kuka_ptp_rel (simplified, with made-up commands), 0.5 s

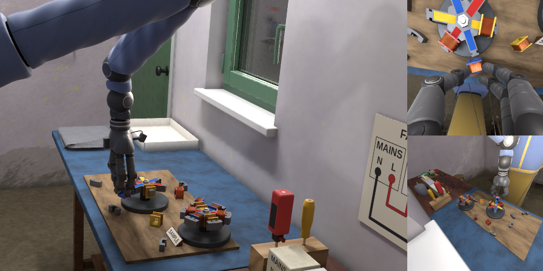R joints 116 7 -122 127 -54 4 -73, 521 57 100, 3 -2 -100, 12 -99 2, 21, tips 0 -22 176, 15 25 179, -15 17 177. Torso joints 642. Base. Camera 141 -1367 690, 40 88 -27, 92 -39 8

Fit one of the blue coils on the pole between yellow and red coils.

PTP_REL {A1 -0.01, A2 0.35, A3 -0.78, A4 0.03, A5 0.44, A6 -0.47, A7 -1.94}
GRIP(4.9)
SET_thumb({thumb_x 0.0, thumb_y 1.7, thumb_z -1.0})
SET_index({index_x 0.0, index_y -1.4, index_z -0.1})
SET_middle({middle_x 0.0, middle_y -1.1, middle_z -0.8})
